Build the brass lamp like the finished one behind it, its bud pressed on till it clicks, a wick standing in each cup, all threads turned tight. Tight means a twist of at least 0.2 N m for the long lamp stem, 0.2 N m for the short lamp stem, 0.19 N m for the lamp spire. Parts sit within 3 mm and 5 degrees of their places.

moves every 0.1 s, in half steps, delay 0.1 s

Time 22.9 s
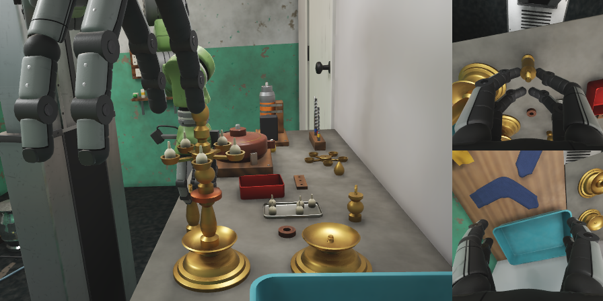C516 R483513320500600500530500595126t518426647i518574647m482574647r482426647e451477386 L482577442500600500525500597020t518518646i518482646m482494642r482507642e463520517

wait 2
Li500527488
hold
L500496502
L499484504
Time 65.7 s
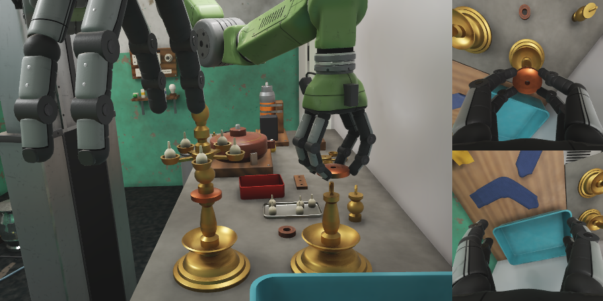C516 R483513320500600500530500595126t518426647i518574647m482574647r482426647e450477386 L540553404500600500594500535033t519524646i518475646m482475646r482524646e496503467

Lt499488496i501518494m501517495r501485496e502476498
Le502476498
Le502476498
Le502476498
Le502474498
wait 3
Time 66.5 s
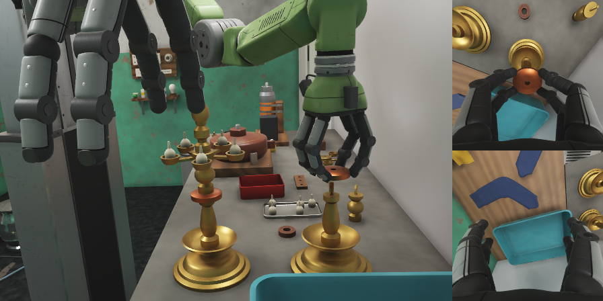C516 R483513320500600500530500595126t518426647i518574647m482574647r482426647e450477386 L540554404501600500594500534033t519524646i518475646m482475646r482524646e496504467

L495500503
L493504503502500502500
L493506503
L496506501
L498508502
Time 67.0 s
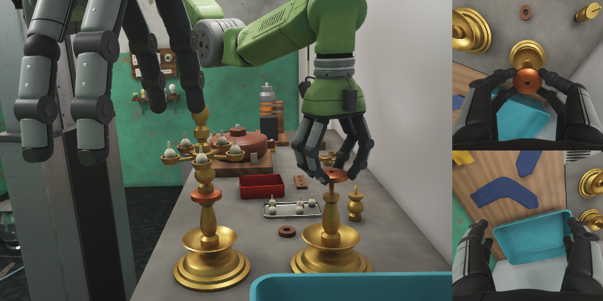C516 R483513320500600500530500595126t518426647i518574647m482574647r482426647e450477386 L539555404499600500594500534033t519524646i518475646m482475646r482524646e496504467

L499506504
L499508504
L497508504
L498506502
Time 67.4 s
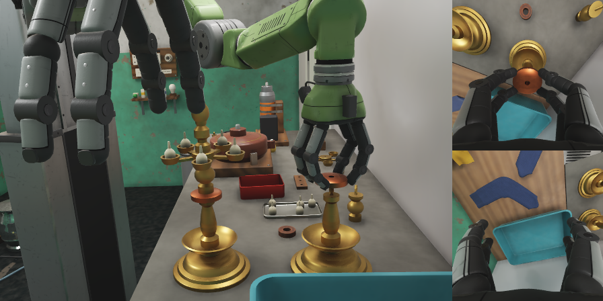C516 R483513320500600500530500595126t518426647i518574647m482574647r482426647e450477386 L539557404499600500594500534033t519524646i518475646m482475646r482524646e496504467

L498506502
L499508504
L499508504
L499508504
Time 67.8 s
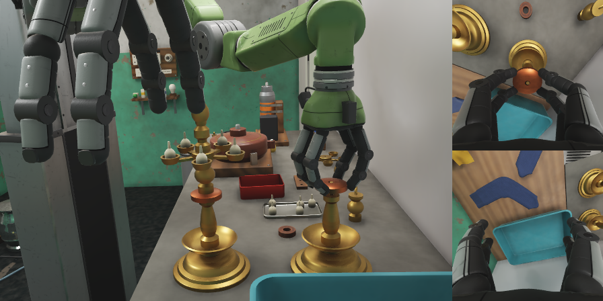C516 R483513320500600500530500595126t518426647i518574647m482574647r482426647e450477386 L539560404499600500594500534033t519524646i518475646m482475646r482524646e496504467

L498508502
L498506502
hold
hold
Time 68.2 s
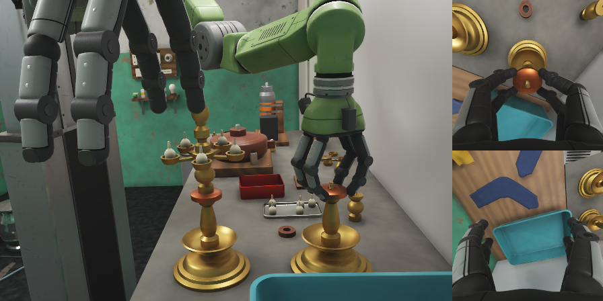C516 R483513320500600500530500595126t518426647i518574647m482574647r482426647e450477386 L539562404499600500594500534033t519524646i518475646m482475646r482524646e496505467

L499500504t500489497i501515495m501514496r501487496
Lt500496499i500507499m500506499r500494499
Lt500501500i500499500m500499500r500501500
Lt500501500
Lt500502500i500498500m500498500r500502500
Lt500502500i500498500m500498500r500502500
Lt500505500i500496500m500496500r500505500
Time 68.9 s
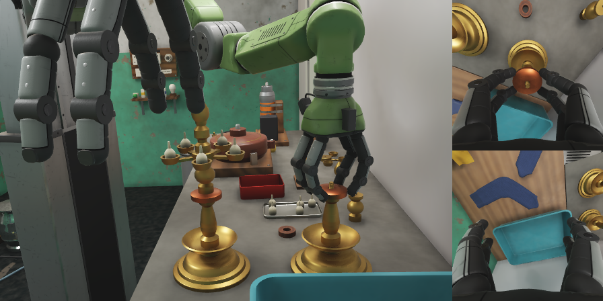C516 R483513320500600500530500595126t518426647i518574647m482574647r482426647e450477386 L539562404500600500594500534037t519526646i518473646m482473646r482526646e496505467

Lt500507500i500494500m500494500r500507500
hold
hold
L498496502
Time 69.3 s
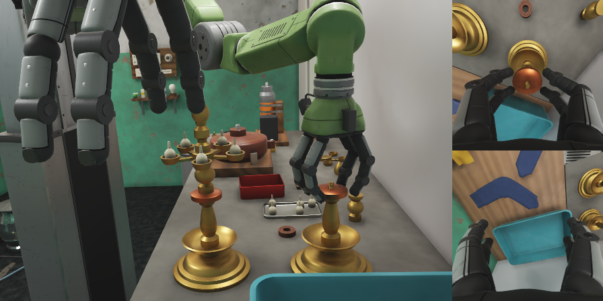C516 R483513320500600500530500595126t518426647i518574647m482574647r482426647e450477386 L539562404499600500594500534049t519533646i518468646m482468646r482532646e496505467

L499476504500498500500
L501452506500492500500
L511442518500482500500
L521444537500472500500
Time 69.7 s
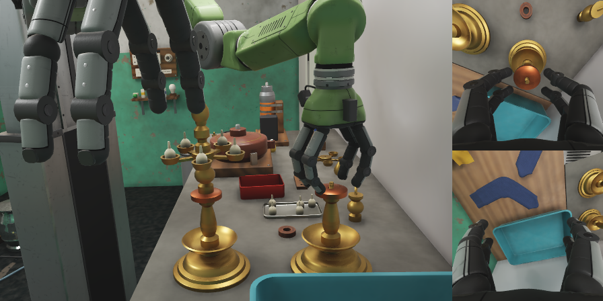C516 R483513320500600500530500595126t518426647i518574647m482574647r482426647e450477386 L539557404500600500593500537051t519534646i518467646m482467646r482533646e496504467

L534458562500462500500
L547476583500452500500t500499500i500501500m500501500r500499500
L553498592502442500500t500493500i500507500m500507500r500493500
L550516594502438500500t500492501
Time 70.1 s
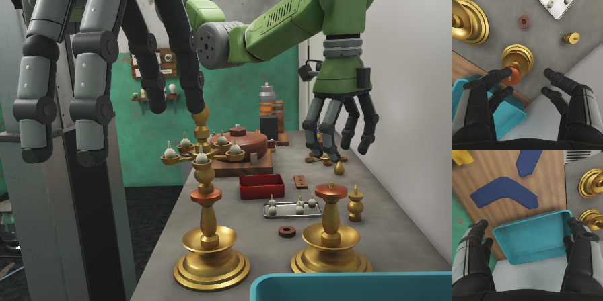C516 R483513320500600500530500595126t518426647i518574647m482574647r482426647e450477386 L547548416500600499579500561051t519534646i518467646m482467646r482533646e498505473

L545534591502438500500t500497500
L539546588500438500500t499500500i500500501m500500501r500500501
L533556580500442500500t500496500i500504500m500504500r500496500
L529560571502448498500r500496500
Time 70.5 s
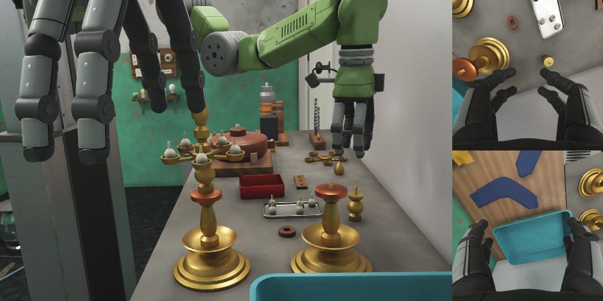C516 R483513320500600500530500595126t518426647i518574647m482574647r482426647e450477386 L558555435499600500542501591039t519528646i518473646m482473646r482527646e500511484

L521560555502460498500i500505500m500505500r500495500
L512558539500470500500t500496499i500506499m500506499r500493499
L506548522500480500500t500499500i500501500m500501500r500499500
L502536511500488498500
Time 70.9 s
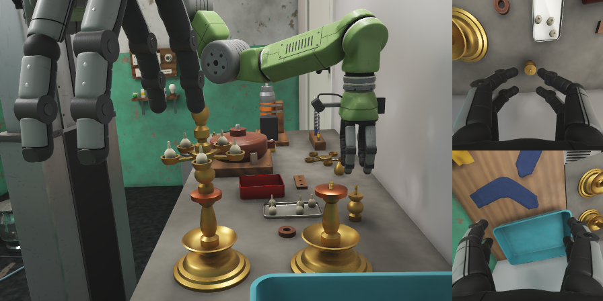C516 R483513321500600500530500595126t518426647i518574647m482574647r482426647e450477386 L563568447499600500512500599029t519523646i518477646m482477646r482523646e499515490

L501520504500494498500i500499501m500499501
L497512504r500501500
L498504502
hold
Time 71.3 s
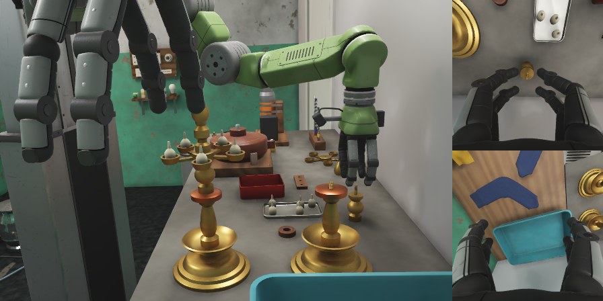C516 R483513320500600500530500595126t518426647i518574647m482574647r482426647e450477386 L563574448499600501506499600029t519522647i518477647m482477647r482523646e499515490

hold
hold
L500498502
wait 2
L500520502498500500500
L502540500
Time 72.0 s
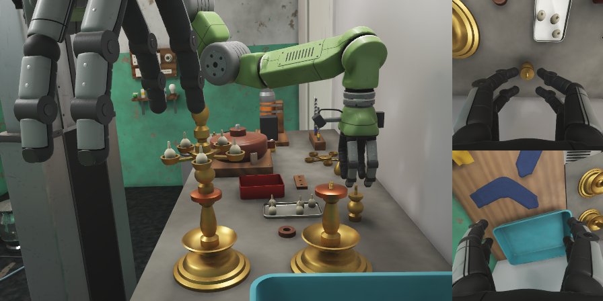C516 R483513320500600500530500595126t518426647i518574647m482574647r482426647e450477386 L563575448500600500506500600029t519522647i518477647m482477647r482523646e499515490

L500548502498500498500
L500544502
L498536502
L500528502
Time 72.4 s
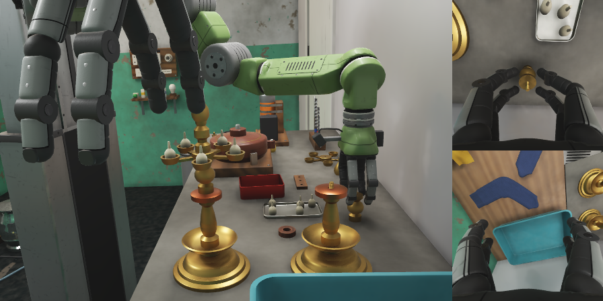C516 R483513320500600500530500595126t518426647i518574647m482574647r482426647e450477386 L564585448500600500506500600029t519522647i518477647m482477647r482523646e499516491

L497524504
L498520502
L500510502
hold
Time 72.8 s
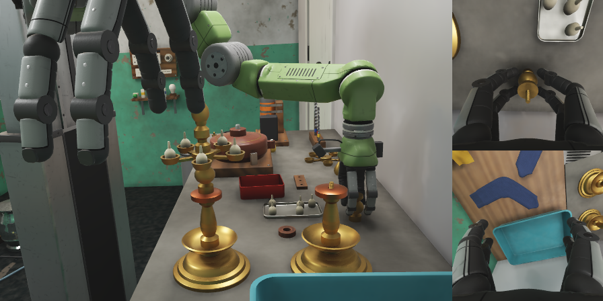C516 R483513320500600500530500595126t518426647i518574647m482574647r482426647e450477386 L564590448500600500506500600029t519522647i518477647m482477647r482523646e499516490

hold
L498500502t500497500i500504500m500504500r500498500
Lt500495500i500506500m500506500r500496500
Lt500495500r500496500
Lt500495500i500506499m500506499r500496500
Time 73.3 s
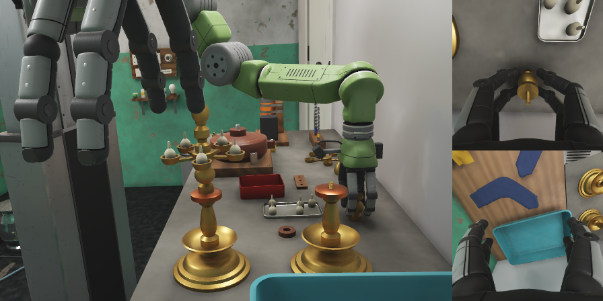C516 R483513320500600500530500595126t518426647i518574647m482574647r482426647e450477386 L563590448501600500506500600024t519520647i518480647m482480647r482521646e499516490

Lt500495500i500506499m500506499r500496500
Lt500498500i500506500m500506500r500496500
Lt500501500i500501500r500496500
Li500499499m500505500r500496500
